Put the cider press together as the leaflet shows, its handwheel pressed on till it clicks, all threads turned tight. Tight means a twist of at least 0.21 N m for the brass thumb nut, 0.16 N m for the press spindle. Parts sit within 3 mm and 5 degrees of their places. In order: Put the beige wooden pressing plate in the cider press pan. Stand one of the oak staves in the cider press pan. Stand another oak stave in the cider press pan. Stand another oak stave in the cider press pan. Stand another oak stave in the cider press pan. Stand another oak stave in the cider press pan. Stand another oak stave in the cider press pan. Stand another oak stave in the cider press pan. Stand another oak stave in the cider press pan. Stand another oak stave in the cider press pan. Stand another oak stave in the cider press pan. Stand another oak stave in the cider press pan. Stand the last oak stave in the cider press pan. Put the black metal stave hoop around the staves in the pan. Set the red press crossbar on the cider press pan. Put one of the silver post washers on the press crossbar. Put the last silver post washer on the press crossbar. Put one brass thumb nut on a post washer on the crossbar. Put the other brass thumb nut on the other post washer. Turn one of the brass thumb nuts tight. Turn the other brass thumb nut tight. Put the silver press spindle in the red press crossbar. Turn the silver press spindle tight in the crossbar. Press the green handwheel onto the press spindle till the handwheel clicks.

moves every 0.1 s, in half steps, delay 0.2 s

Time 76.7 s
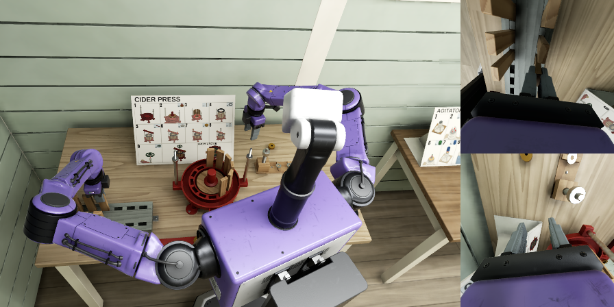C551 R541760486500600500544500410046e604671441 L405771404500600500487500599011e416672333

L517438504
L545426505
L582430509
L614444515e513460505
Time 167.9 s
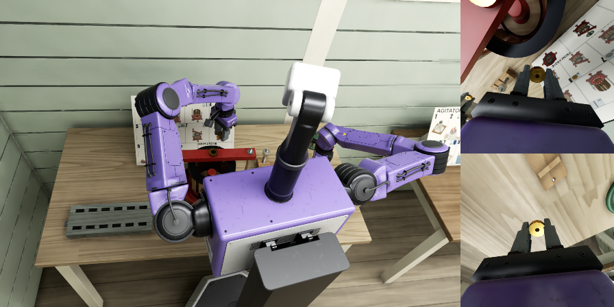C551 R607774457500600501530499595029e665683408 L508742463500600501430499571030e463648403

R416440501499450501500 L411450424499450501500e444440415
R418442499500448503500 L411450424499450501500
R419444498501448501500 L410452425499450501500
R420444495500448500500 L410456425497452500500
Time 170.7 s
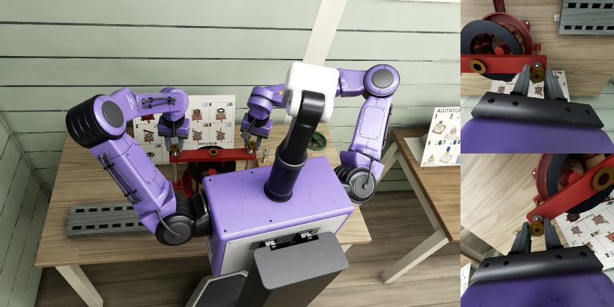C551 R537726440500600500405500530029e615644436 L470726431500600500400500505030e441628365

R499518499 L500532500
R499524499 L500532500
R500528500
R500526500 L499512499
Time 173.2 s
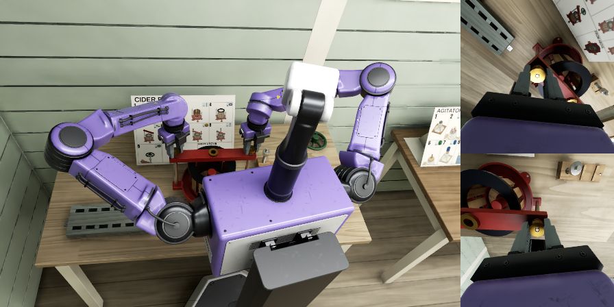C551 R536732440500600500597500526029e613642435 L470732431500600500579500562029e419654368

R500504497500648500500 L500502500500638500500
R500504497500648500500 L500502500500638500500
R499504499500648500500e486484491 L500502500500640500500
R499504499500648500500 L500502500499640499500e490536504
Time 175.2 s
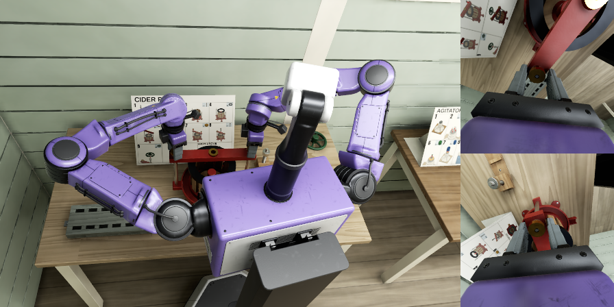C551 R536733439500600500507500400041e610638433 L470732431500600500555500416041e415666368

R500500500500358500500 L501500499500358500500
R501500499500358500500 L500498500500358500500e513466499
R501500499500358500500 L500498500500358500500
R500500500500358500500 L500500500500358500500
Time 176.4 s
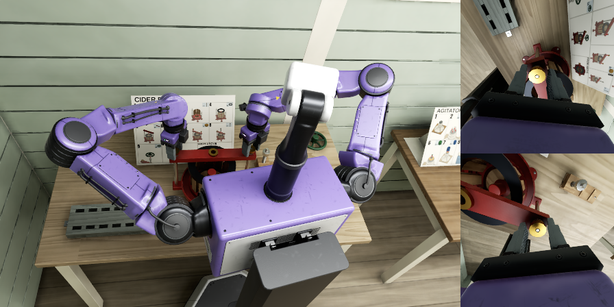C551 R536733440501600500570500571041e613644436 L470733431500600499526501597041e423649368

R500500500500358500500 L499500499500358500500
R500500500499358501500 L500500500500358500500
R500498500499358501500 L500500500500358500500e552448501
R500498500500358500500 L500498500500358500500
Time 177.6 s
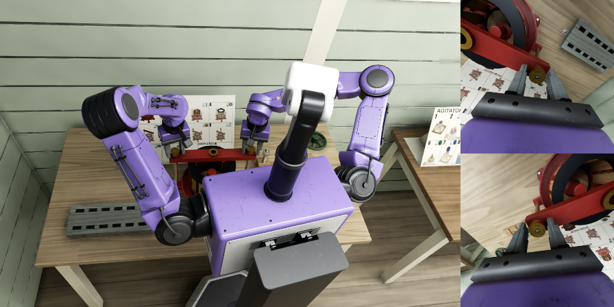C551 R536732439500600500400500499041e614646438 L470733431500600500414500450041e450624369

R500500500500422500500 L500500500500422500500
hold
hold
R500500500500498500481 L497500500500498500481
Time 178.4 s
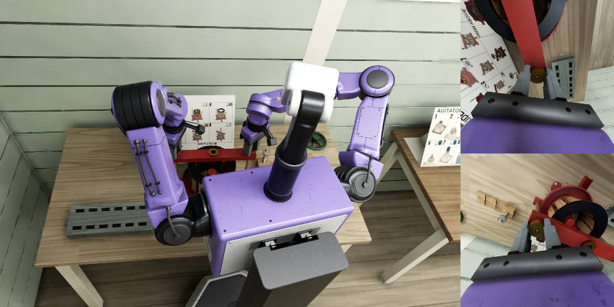C551 R537733440500600500427500432029e615647438 L469732431500600500470500405029e462620371

R499500499500566500500 L500500500500566500500
R499500499500606500504e496492496 L500500500500606500504e432520494
R499500499500630500500 L501500499500630500500
R499500499500638500500 L501500499499638499500
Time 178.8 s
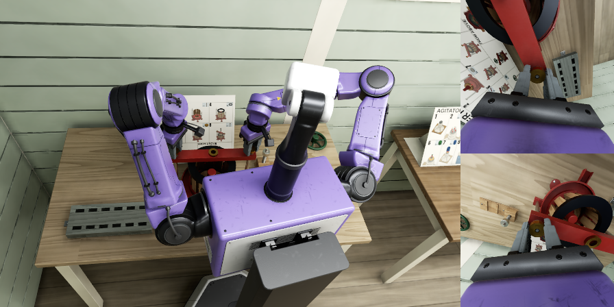C551 R536733440500600500415500447029e614647438 L470732431500600500453500412029e461620370

R500500500500640500500 L501500499499642499500e413542493
R500500500500642500500 L501500499499642499500
R500500500500642500500 L501500499499642499500
R500500500500644500500 L501500499499642499500e424556497
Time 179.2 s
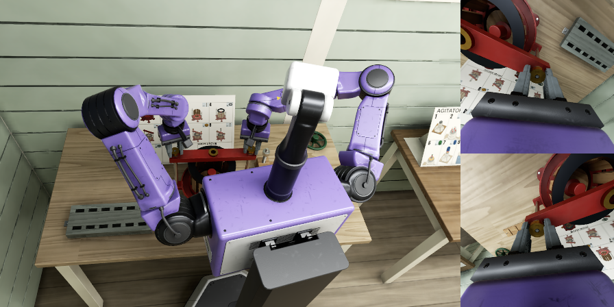C551 R536733440500600500402500519029e614646438 L470733431500600500405500468029e448625369

R500500500500642500500 L501500499499642499500
R500500500501642499500 L501500499499642499500
R500500500501642499500 L501500499499642499500e441558497
R500500500501644499500e495488494 L501500499499642499500
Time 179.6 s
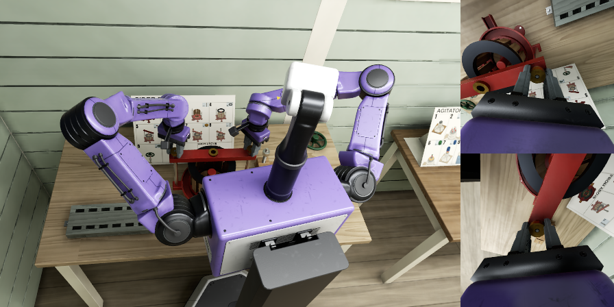C551 R536733440500600499444501583029e614645437 L470733431500600500410500544029e436633368

R500500500501644499500 L501500499499642499500
R500500500501642499500 L500500500499642499500
R500500500501642499500 L500500500499642499500e460554498
R501500499501642499500 L500500500499642499500
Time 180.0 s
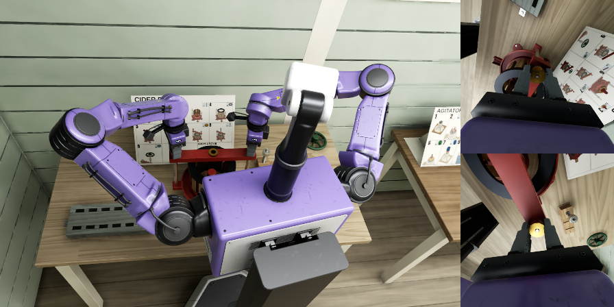C551 R536733440500600500519500598029e613644437 L470733431499600500468500595029e428642368

R501500499501644499500 L500500500499642499500
R501500499501644499500 L500500500499642499500
R501500499501642499500 L500500500499642499500e474548502
R500500497501642499500 L500500500499642499500
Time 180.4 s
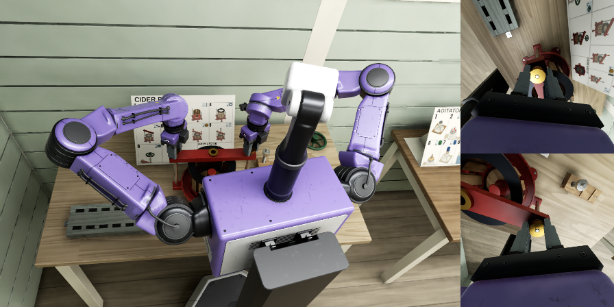C551 R536733440500600500583500556029e613644436 L470733431499600500544501590029e422650368

R500500497501642499500e489484491 L500500500499642499500
R499500499501642499500 L500500500499642499500
R499500499501642499500 L500500500499642499500
R499500499501642499500 L500500500499642499500
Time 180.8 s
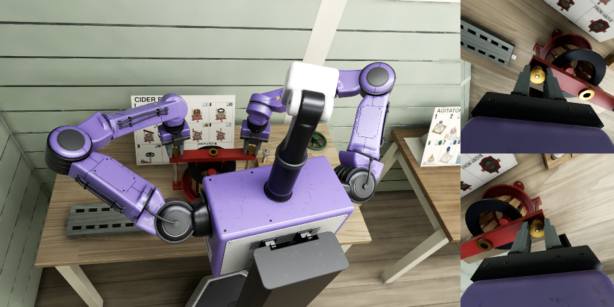C551 R536733440500600500598500481029e612642435 L470733431499600499595501532029e418657368

R499500499500644500500 L500500500499644499500
R499500499500644500500 L500500500499644499500e487536501
R499500499500644500500 L500500500500642497500
R499500499500620500500 L500500500500618497500
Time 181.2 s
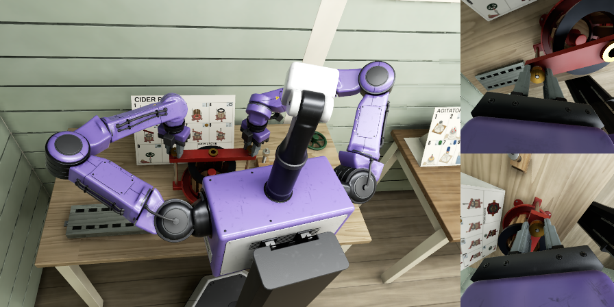C551 R536733440500600500556500417029e611640434 L469733431499600499590501456029e417662369

R499500499500578500500 L500500500499578499500
hold
hold
hold
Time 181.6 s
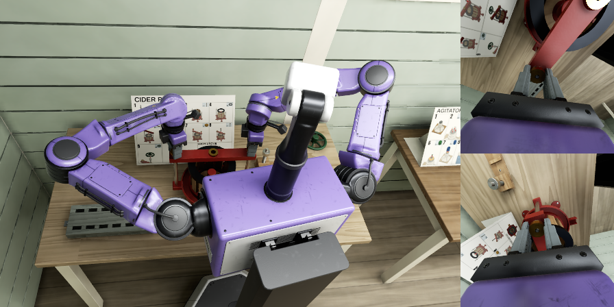C551 R537733440501600500498500400029e610639433 L469733431499600500548500412029e415667369

hold
R499500499500498500512 L500500500500500500512
hold
hold
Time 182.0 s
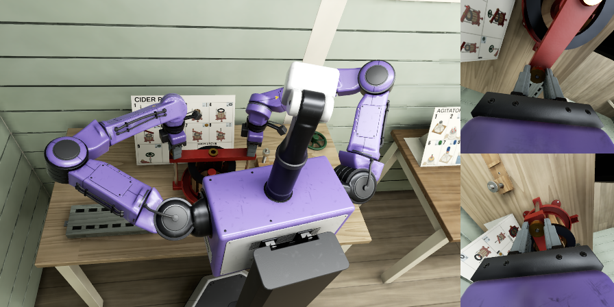C551 R537733440501600500495500400030e610639433 L469733431499600500546500411029e415667369

R500500500500500500500
R501500501500494500500 L501500499499492499500
R501500501500456500500 L501500499500456500500
R500500500500414500500 L501500499500414500500
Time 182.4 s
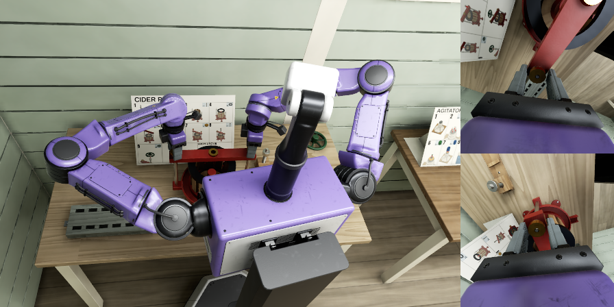C551 R536733439501600500496500400041e610639433 L469733431499600500546500411041e415667369

R500498500500380500500e504506504 L500500500500380500500e507478499
R500500500500364500500 L500500500500364500500
R501500499500360500500 L500498500500360500500
R501500499499358499500 L500500500501358501500
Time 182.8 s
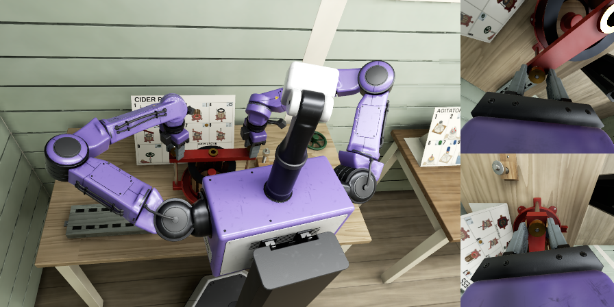C551 R536733440501600500540500408041e611640434 L470733431500600499580500440041e416664369

R500500500499358499500 L500500500501358501500e511468498
R500500500500358500500 L500500500501358501500
R500500500499358501500 L500500500500358500500
R500500500499358501500 L500498500500358500500e517460498
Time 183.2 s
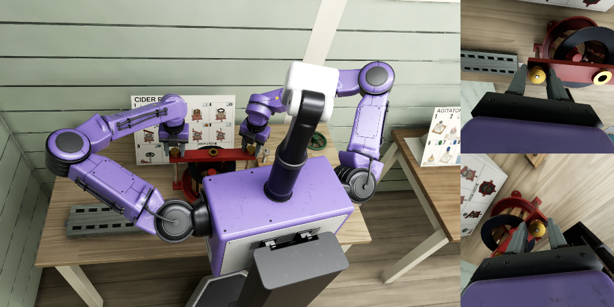C551 R536733439501600500593499463041e611641435 L470733431500600500599500514041e417659368

R500500500500358500500 L500498500500358500500
R500498500500356500500 L500498500500358500500e521460500
R500500500500356500500 L500500500500358500500
R500500500500358500500 L500500500500356500500e527458500
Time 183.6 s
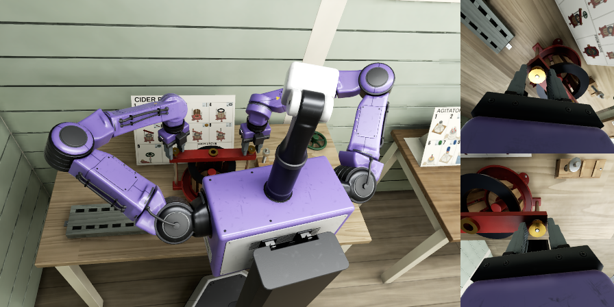C551 R536733440500600500592500539041e612643436 L470733431500600500561500580041e420653368

R500500500500358500500 L500500500499358501500
R500500500500358500500 L500500500499358501500
R500500500500358500500e501502501 L500498500499358501500e538448500
R500500500499358499500 L500498500501358501500
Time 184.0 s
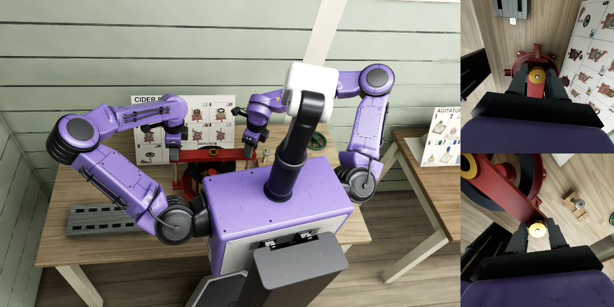C551 R536733440500600500537500593041e613644437 L470733431500600500486501599041e424647368

R500498500499358499500 L500498500501358501500
R500498500499356499500 L499500499500358500500e552446501
R500500500499356501500 L500500500500358500500
R501500499499358501500 L500500500500358500500e562450503
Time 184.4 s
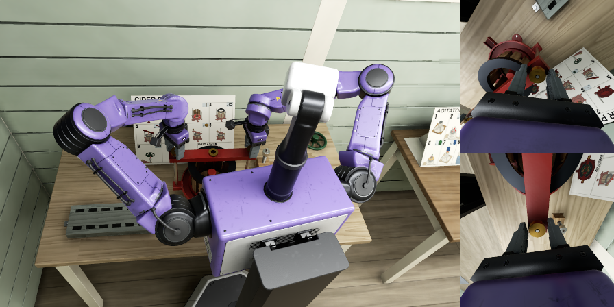C551 R536733440501600500461500592041e613645437 L470733431500600500420500561041e431638368

R501500499499358501500 L500498500501358501500
R501500499499358499500 L500498500501358501500e572454505
R500500500499358499500 L499498499500358500500
R500500500500358500500 L500500500500358500500
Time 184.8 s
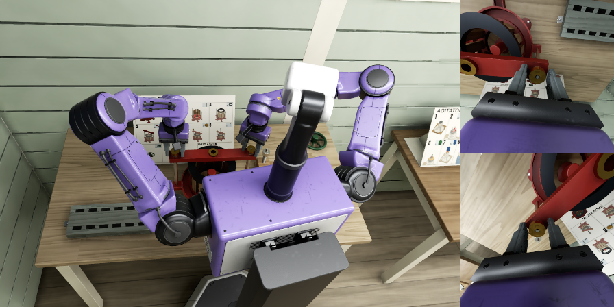C551 R536733440500600500407500537041e614646438 L470733431500600500401500486041e441629369

R500500500500358500500 L499500501500358500500
R500500500500364500500 L499500501501364501500e580472508
R500500500500400500500 L500498500501402501500
L500498500500444500500
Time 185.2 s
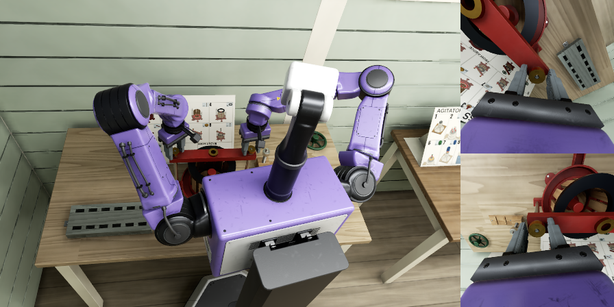C551 R536733440500600500408500461041e614647438 L470733431500600500440500420041e454622370

R499500499500478500500
R499500499500494500481 L497500500500494500481
R500500500
hold
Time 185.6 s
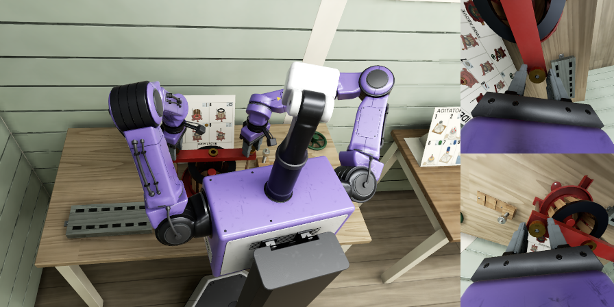C551 R536733439500600500426500432040e614647438 L470733431500600500470500405039e461620371

hold
R499500499500508500500 L500500500500508500500
R499500499500544500504 L500500500500544500504
R499500499500586500500 L501502499500586500500
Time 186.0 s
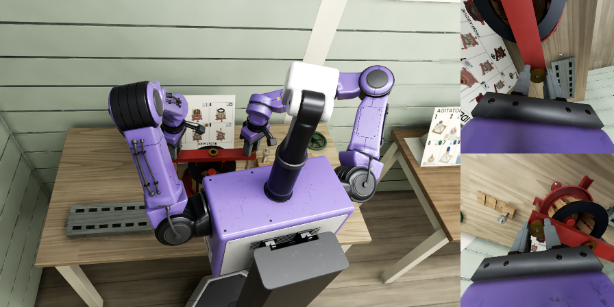C551 R537733440500600500426500432029e614647438 L469733431500600500470500405029e461620371

R499500499500620500500e497494497 L501502499500620500500
R499500499500636500500 L501502499499636499500
R500500500500640500500 L501502499499642499500e410542493
R500500500500642500500 L501502499499642499500
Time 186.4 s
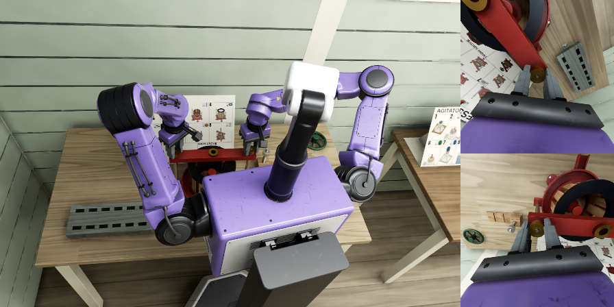C551 R536733440501600500404500471029e614647438 L469733431499600500432499427029e456622370

R500500500500642500500 L501502499499642499500
R500500500501642501500 L501502499499644499500e421556497
R500500500501642499500 L501502499499644499500
R500500500501642499500 L501502499499644499500
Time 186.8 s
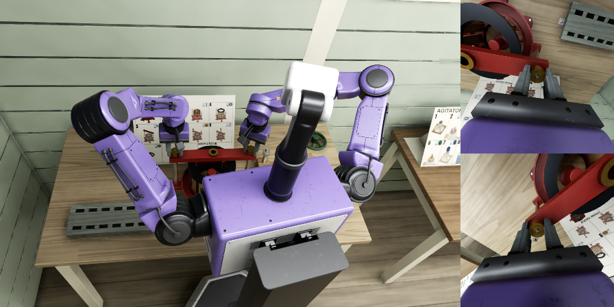C551 R536733440500600499412501547029e614646438 L470733431499600500400499496029e443628369

R500500500501642499500e495490494 L501502499499642499500e438560497
R500500500503644500500 L501502499499642499500
R500500500501644499500 L501502499499644499500
R500500500501644499500 L501502499499644499500e455558501
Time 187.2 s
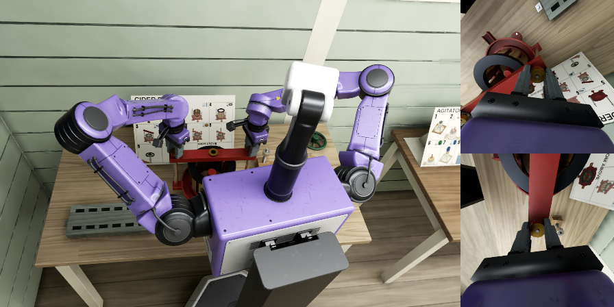C551 R536733440500600499470501595029e614646437 L470733431499600500427500568029e432637368

R501500499501642499500 L500502500499644499500
R501500499501642499500 L500502500499642499500
R501500499501642499500 L500502500499642499500e469550501
R501500499501642499500 L500502500499644499500
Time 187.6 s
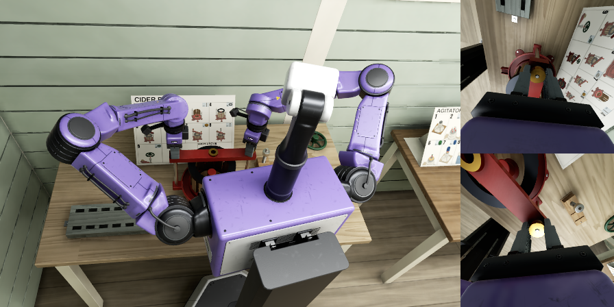C551 R536733440500600500547500588029e613644437 L470733431500600500497500600029e425646368

R501500499501642499500 L500502500499644499500
R500500497501642499500e492488491 L500502500499644499500e479546500
R500500497501644499500 L500502500500642500500
R500500497501644499500 L500502500500642500500
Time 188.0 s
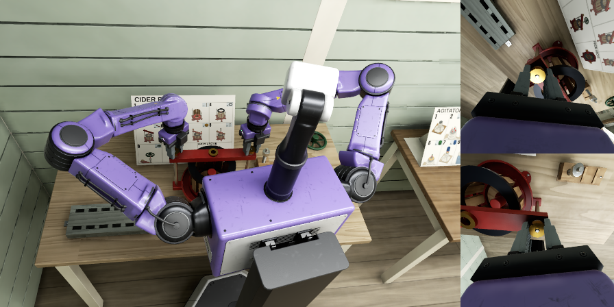C551 R536733440500600500595500530029e613644436 L470733431500600500568500573029e420653368

R500500497501644499500 L500502500500644500500
R500500497500642500500 L500502500500644500500e486538502
R499500499500642500500 L500502500500644500500
R499500499500642500500 L500502500499644499500
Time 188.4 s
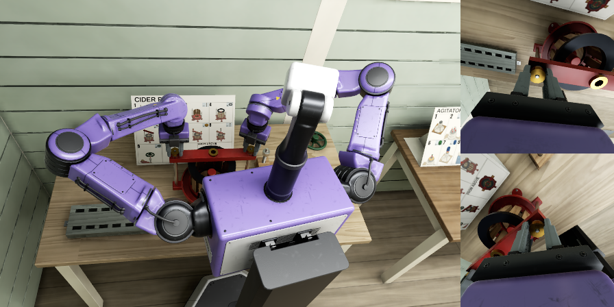C551 R536733440500600500588500453029e612642435 L470733431500600500600500504029e417659368

R499500499500642500500e489484491 L500502500499642499500
R499500499500636500500 L500502500499636499500
R499500499500600500500 L500502500500598500500
L500502500500558500500
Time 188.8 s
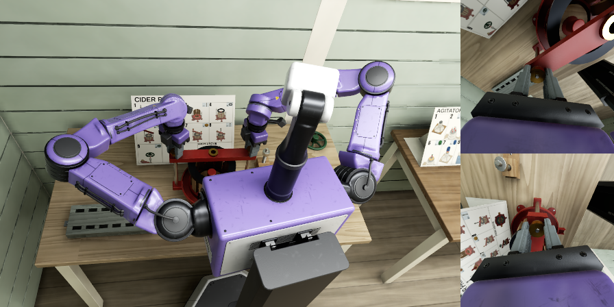C551 R537733440500600500530500405029e611640434 L469733431499600500573500432029e416664368

Le497510500
hold
hold
hold
